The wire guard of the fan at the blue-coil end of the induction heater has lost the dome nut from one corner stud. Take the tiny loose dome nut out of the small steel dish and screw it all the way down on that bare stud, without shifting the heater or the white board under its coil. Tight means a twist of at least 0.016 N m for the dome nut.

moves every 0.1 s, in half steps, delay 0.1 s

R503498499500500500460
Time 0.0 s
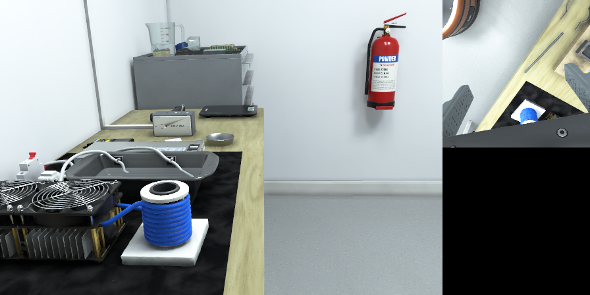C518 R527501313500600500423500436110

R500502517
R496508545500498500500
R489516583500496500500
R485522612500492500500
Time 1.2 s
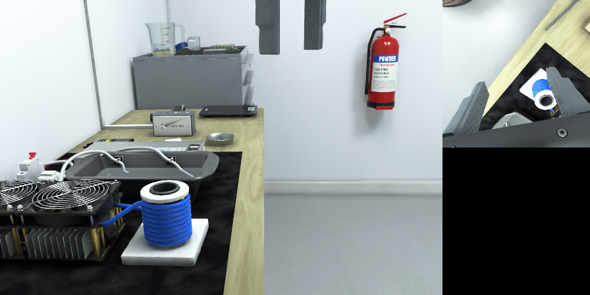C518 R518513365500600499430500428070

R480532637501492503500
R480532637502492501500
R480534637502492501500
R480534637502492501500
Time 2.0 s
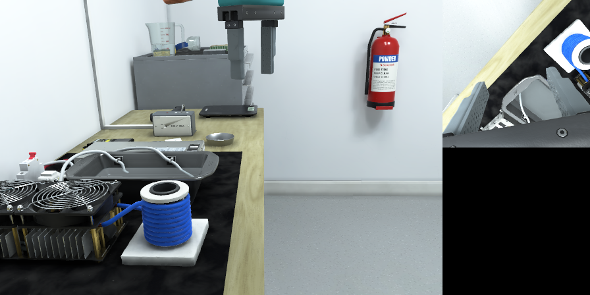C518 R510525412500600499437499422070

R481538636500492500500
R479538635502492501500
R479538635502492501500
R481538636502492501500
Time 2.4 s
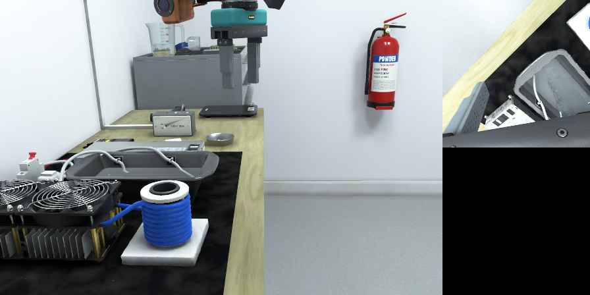C518 R507531432500600499441499420070

R481540636502492501500
R481542636502492501500
R480542633502492501500
R482544634500492500500
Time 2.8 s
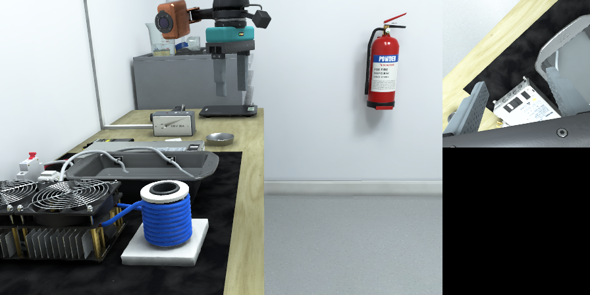C518 R502539458499600500445499416070

R482546634500492500500
R482546632500492500500
R481548631502492501500
R481548631502492501500
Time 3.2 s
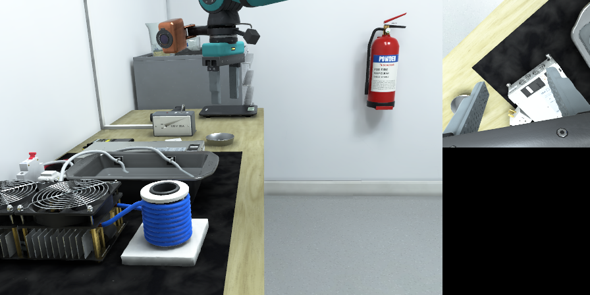C518 R499548480500600499449499414070

R481552631502492501500
R481554629502492501500
R482558627502492501500
R483560625500492500500
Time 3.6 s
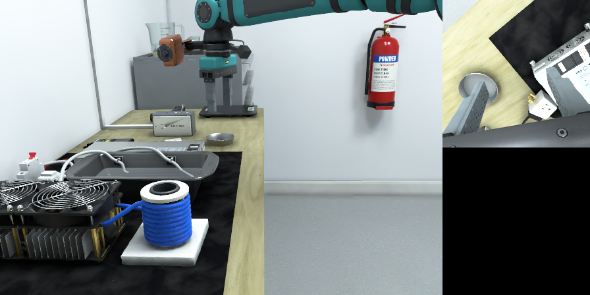C518 R495556500500600499453499412070

R483562617500492500500
R486560605500494500500
R488548581502496501500
R492534559502496501500
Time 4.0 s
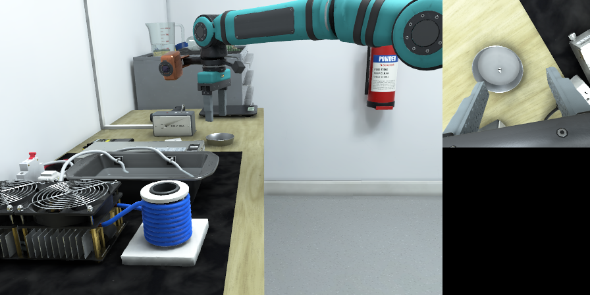C518 R492567519500600499457499410070

R496518535
hold
hold
hold
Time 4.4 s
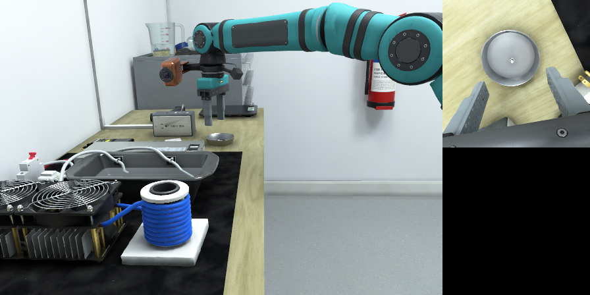C518 R491570526500600500458500409070

hold
hold
hold
R503496497
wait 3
R503498499500502500460
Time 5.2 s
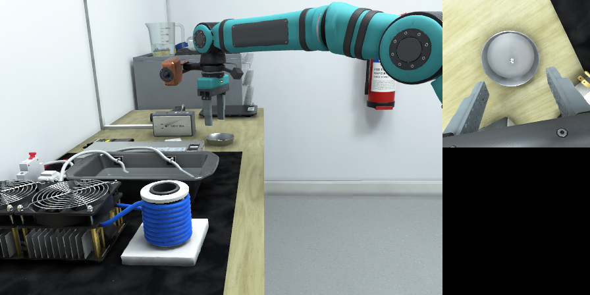C518 R491570525499600500458500409070

R504502499500508500460
R506508500500516500460
R508514501500526500500
R508520501500534500500
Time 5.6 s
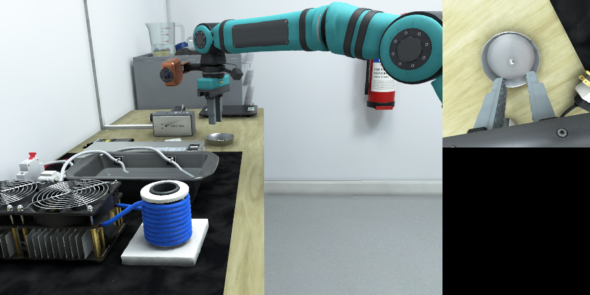C518 R492571526500600500453500412017

R508522501500538500500
R507524498500538500500
R506522500500536500500
R504522499500534500500
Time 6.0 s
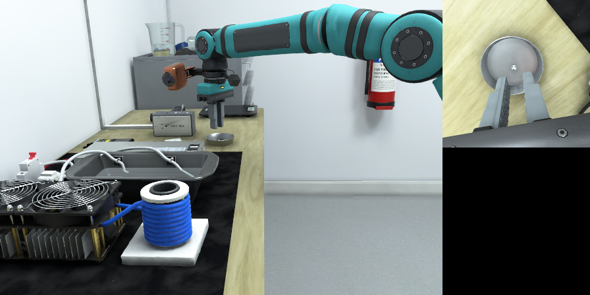C518 R492575526500600500437499422017

R504518499500530500500
R503514499500524500500
R503508499502518501500
R503504499502512501500
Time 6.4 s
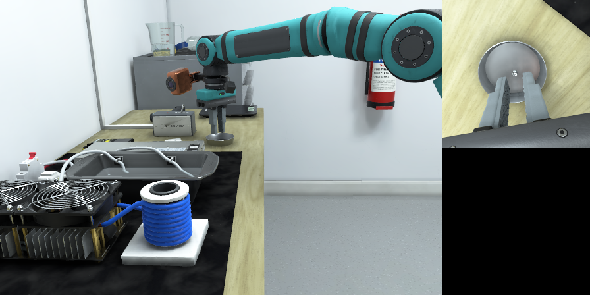C518 R493579526500600499424499435017

R503502499
hold
hold
hold
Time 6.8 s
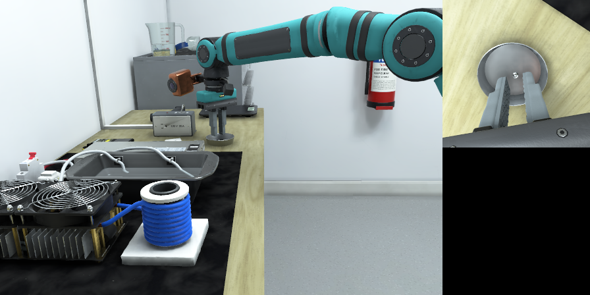C518 R493580526500600500420500440017

hold
R503500499
R502506501
R502510501500500500495
R502512501
R502512501
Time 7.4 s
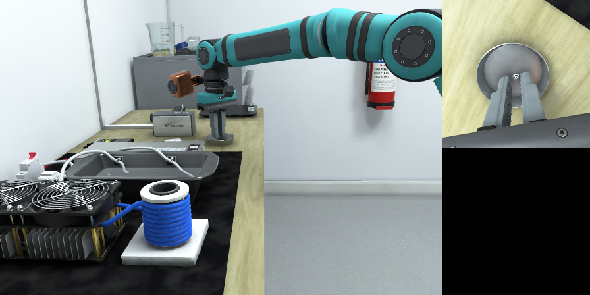C518 R493581526500600500420500439012

R503512499
R500510500
R501506498
R501502498
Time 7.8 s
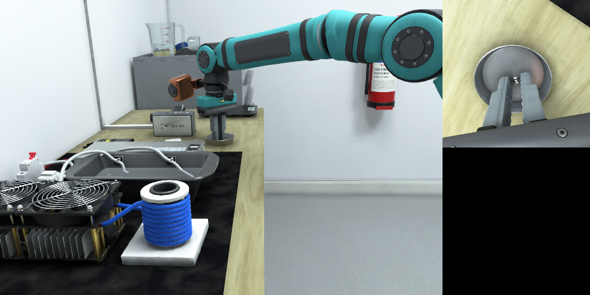C518 R493584526500600500420500439012

R503500499500500500487
hold
hold
hold
hold
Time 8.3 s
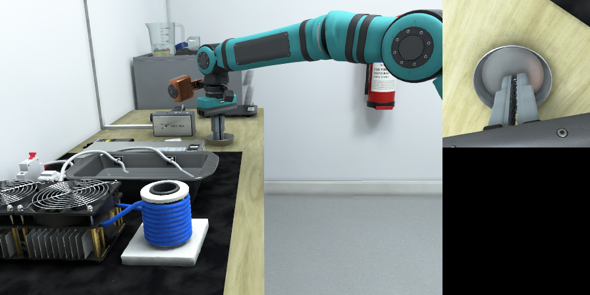C518 R493584526500600500420500439004

hold
R501476498
R499450496500496500500
R497414486500486500500
R495390473500476500500
R486380455500468500500
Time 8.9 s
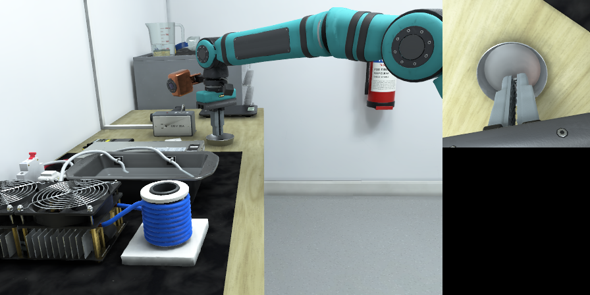C518 R493576525500600500423500436004

R481384436500466500500
R473402416500464500500
R469420402500464500500
R466440388499464502500
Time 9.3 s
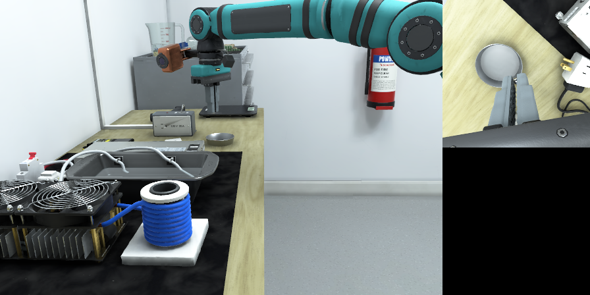C518 R489558514500600500437500422004

R462456380497466501500
R462468376497466501500
R460476375500466500500
R461482373500464500500
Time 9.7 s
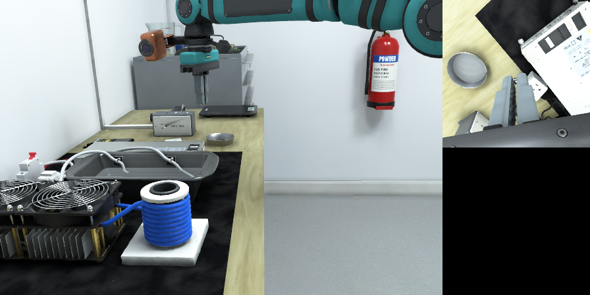C518 R482550494500600500455500411004

R461486373500464500500
R461490373500464500500
R460492375499466502500
R461492373497466501500
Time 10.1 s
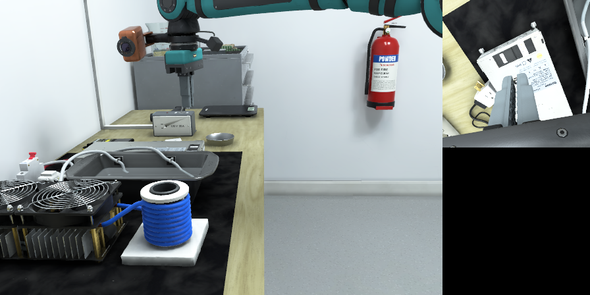C518 R476549475500600501472501404004

R461494373497466501500
R461496373498464499500
R459498373500464500500
R459498373500464500500
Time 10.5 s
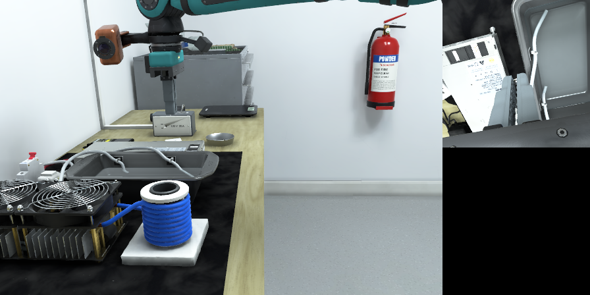C518 R468548451500600500495500400004

R461498373499466502500
R461500373497466501500
R460502375497466501500
R460502375500464500500
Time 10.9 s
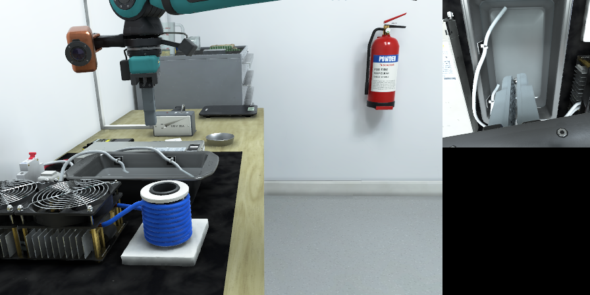C518 R461549429500600500516500401004

R460504375500466500500
R465506383500470500500
R468506399498476499500
R478506424497484501500
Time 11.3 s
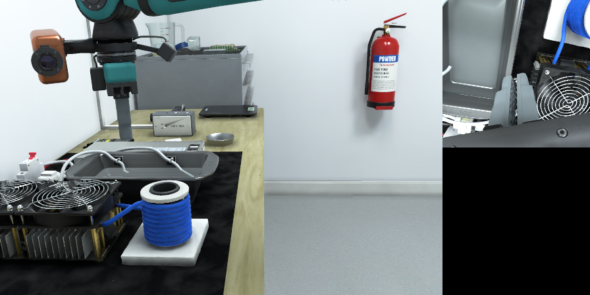C518 R454550409500600501535501406004

R485504448
R493500472499498502500
hold
hold
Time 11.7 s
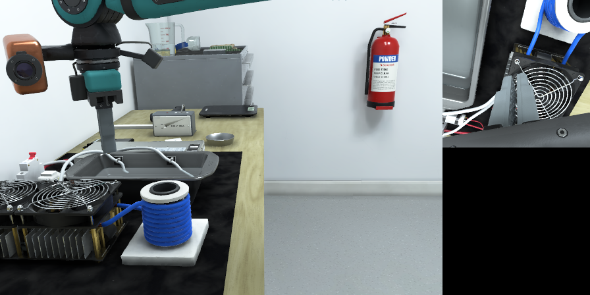C518 R451551400500600500540500408004

hold
R504498499
hold
R504506499
R508518503
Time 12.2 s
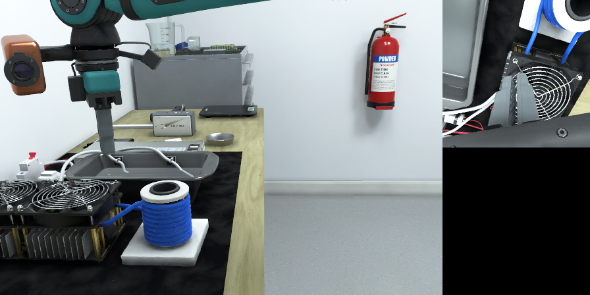C518 R451551400499600500540500408004

R509534503
R511544504
R508544501
R506534500
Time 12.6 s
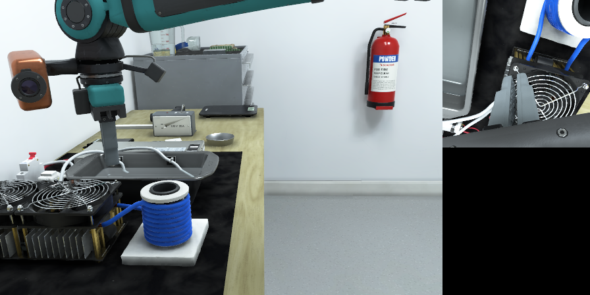C518 R453558400500600500540500408004

R504520501
R504508501
hold
hold
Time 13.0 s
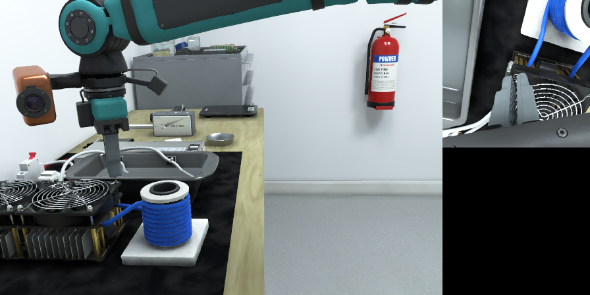C518 R453562401499600500540500408004

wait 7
R504498501
R504500501
R504502499
R503502499
R503502499
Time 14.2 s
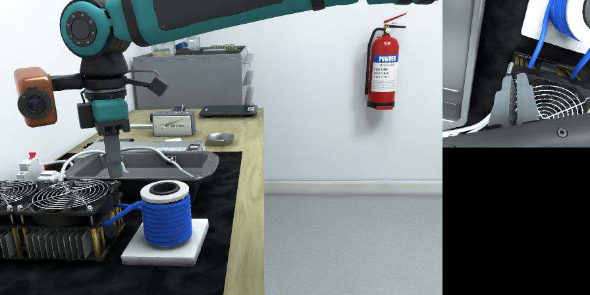C518 R453562401499600500540500408004

R502502501
R503496499
hold
hold
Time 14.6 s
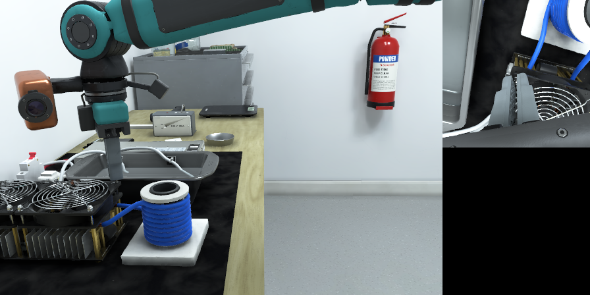C518 R453563401500600500540500408004

hold
hold
hold
R502496501500546500500
R502498501500592500500
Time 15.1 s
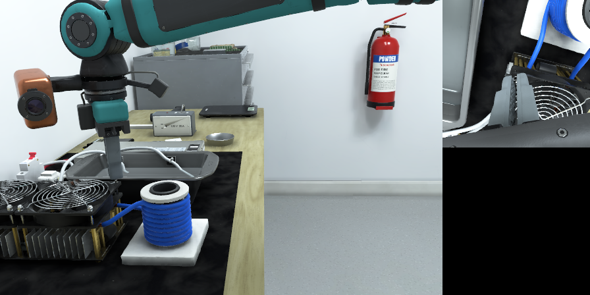C518 R453562400499600500539500408004

R502498501500632500500
R502498501500640500500
R502496501500642500500
R502496501500640500500
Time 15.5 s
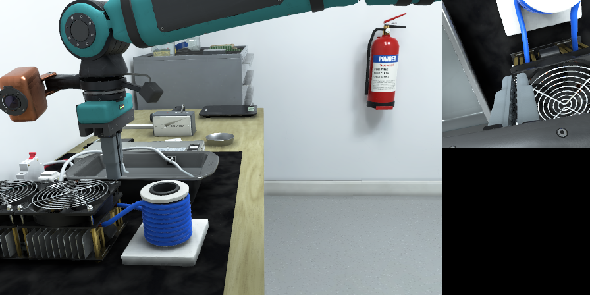C518 R453562401500600499468500405004

R502496501502640501500
R504496501502640501500
R504496501502642501500
R504496501500642500500
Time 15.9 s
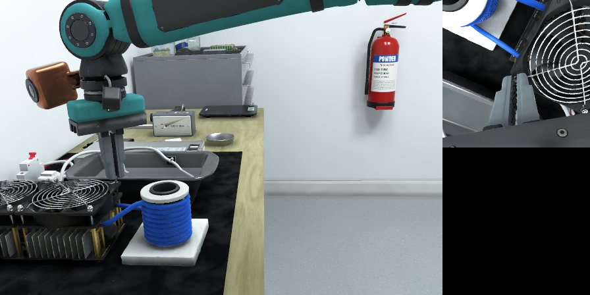C518 R453562400500600499413499450004

R504496501501642498500
R504498501501642498500
R504498501501642498500
R504496501501640498500
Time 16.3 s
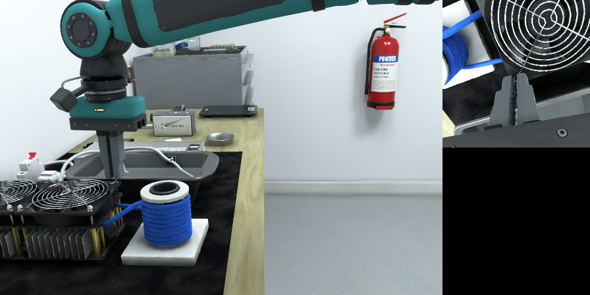C518 R453562400499600499409499541004

R506496502501640498500
R506496502499634497500
R506496500499596497500
R506496500499550497500
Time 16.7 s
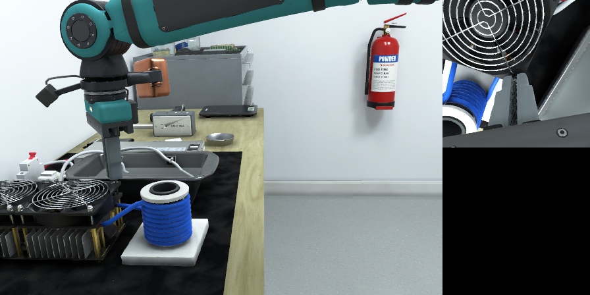C518 R453563401498600500467500594004

hold
R506496500501502498500
hold
hold
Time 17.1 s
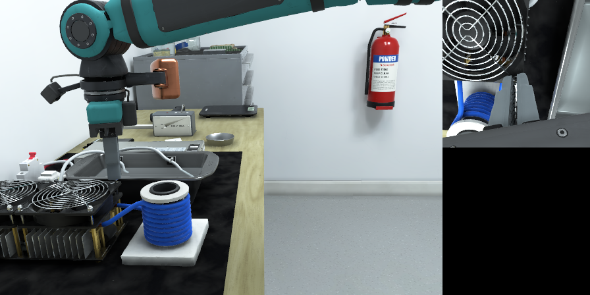C518 R453563401499600500480500598004

R503496499500500500500
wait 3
R504498501500498500510
R504498501500500500507
R502496501500496500500
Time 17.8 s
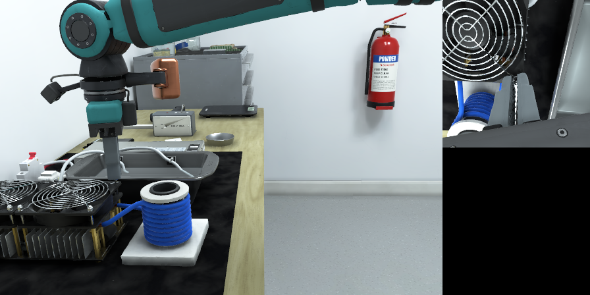C518 R453562401499600500480500598014

R503496499501464498500
R504496499501422498500
R506498500500386500500
R504496501500370500500
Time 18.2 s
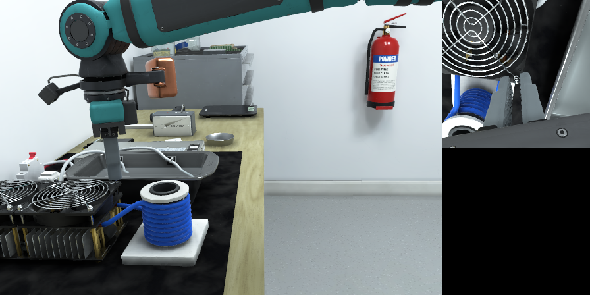C518 R453562401500600500463500593011

R504496499501366503500
R503496499501364503500
R503498499501364503500
R502496501500364500500
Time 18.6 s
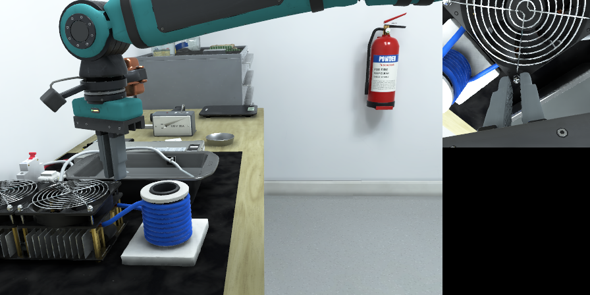C518 R453563401500600500409500541011

R502498501500364500500
R502496501500364500500
R503496499499364502500
R503496499499364502500
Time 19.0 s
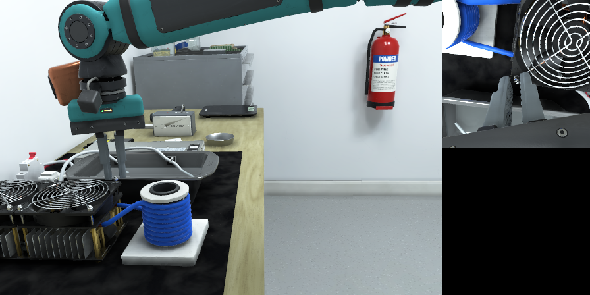C518 R453563401500600500412500453011

R503498499499364502500
R502498501499362502500
R502496501500362500500
R502496501500364500500
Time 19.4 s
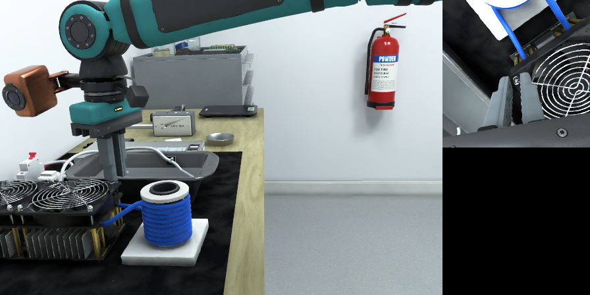C518 R453563401500600500473500404011

R502496501500364500500
R503498499498364499500
R503496499498364499500
R503496499500364500500
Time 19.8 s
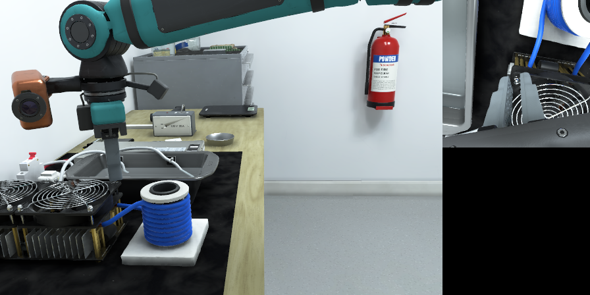C518 R453563401500600500550500414011

R502496501500364500500
R502496501500364500500
R502498501500364500500
R503498499500364500500
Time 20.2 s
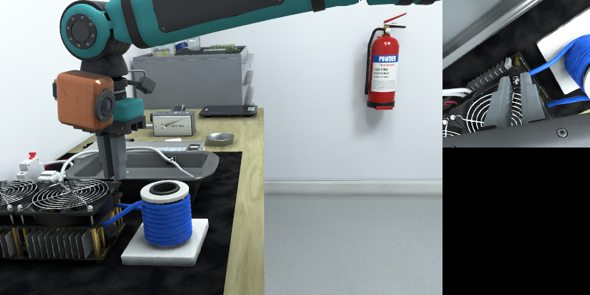C518 R453563401499600500594501467011

R503498499500364500500
R503496499501364498500
R502496501501396498500
R502496501503438499500
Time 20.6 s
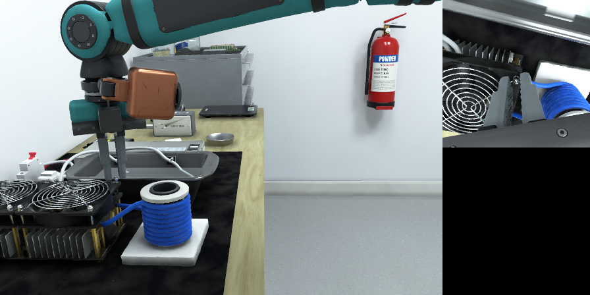C518 R453563401499600499585501553011

hold
R503496499500496500489
hold
hold
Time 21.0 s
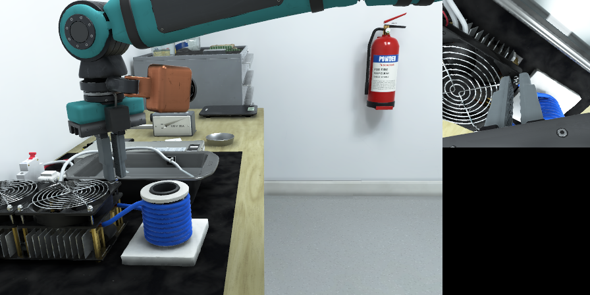C518 R453563401500600500574500567005

hold
hold
R503498499500532500500
R503498499500576500500
R503498499500614500500
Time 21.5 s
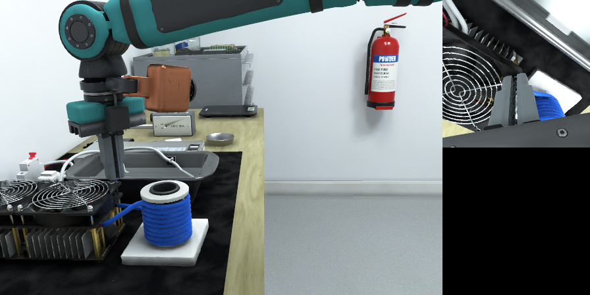C518 R453563401500600500580500561004

R503498499500632500500
R503498499499636502500
R503498499499636502500
R503498499499636502500
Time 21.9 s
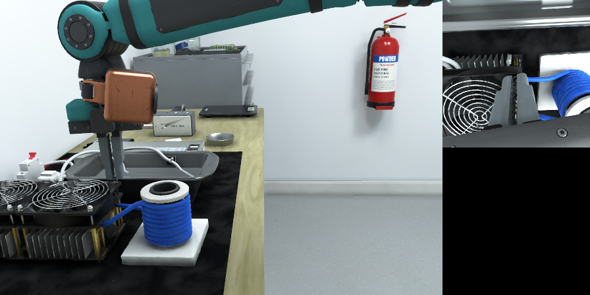C518 R453563401500600500599500489004

R502498501499636502500
R502498501499636502500
R502498501499636502500
R502498501499636502500
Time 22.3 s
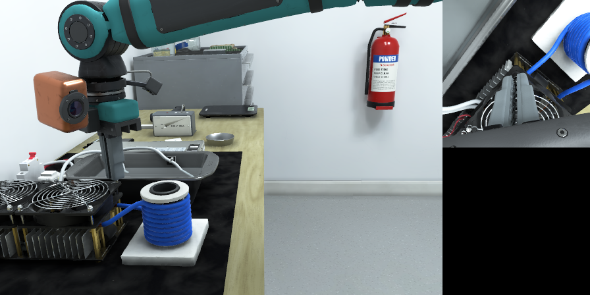C518 R453563401500600500561500421004

R503498499499636502500
R503498499502636501500
R502498501502636501500
R502498501502636501500
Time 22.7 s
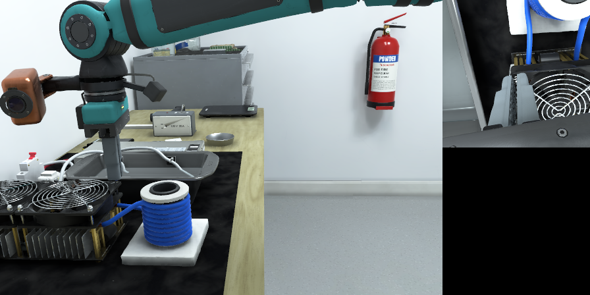C518 R453563401500600499485499401004

R502498501502638501500
R502498501502638501500
R502498501500636500500
R502498501500636500500
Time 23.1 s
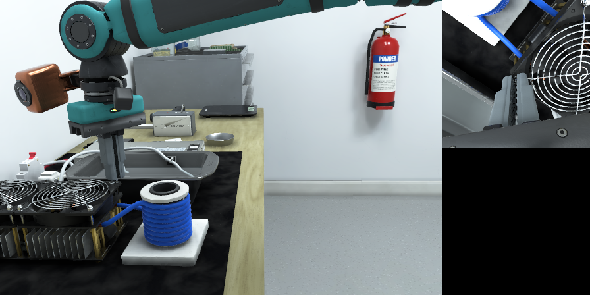C518 R453563401500600499424500434004

R502498501500636500500
R502498501503636499500
R502498501503636499500
R502498501501636498500
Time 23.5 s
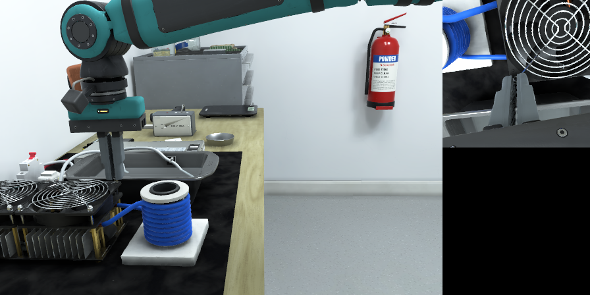C518 R453563401499600499402499519004

R502498501500636500500
R502498501500636500500
R502498501501636498500
R502498501501604498500
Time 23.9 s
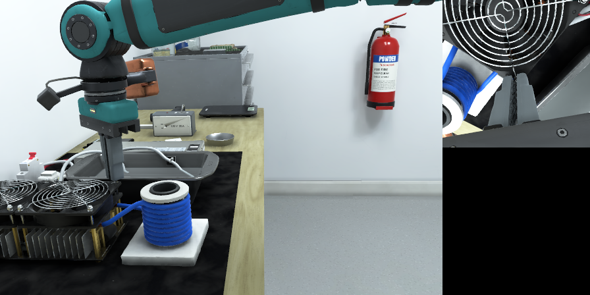C518 R453563401499600500437500578004

R502498501498560499500
R502498501500522500500
hold
hold
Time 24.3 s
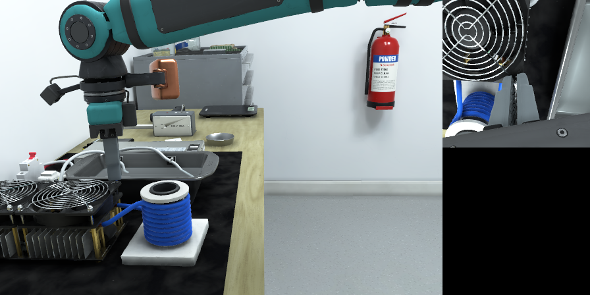C518 R453563401500600499479500598004

R502498501500498500510
R502498501500498500507
R503496499
R503494499499468502500
